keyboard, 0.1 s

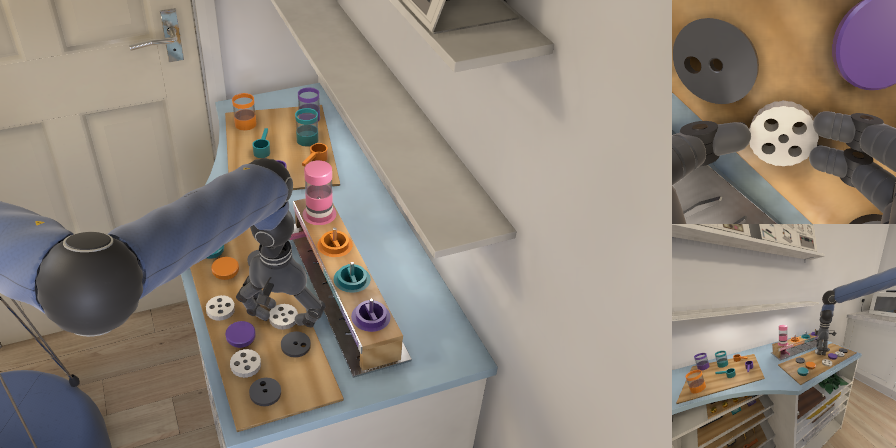R -117 1136 1007, 1 100 8, -93 -2 36, 48, tips 0 -38 161, 15 32 160, -15 32 160. Camera 1152, -1 66 75, 100 1 0

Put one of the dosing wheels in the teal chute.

> f2 x4 thumb 0 -1 2 index 0 -1 0
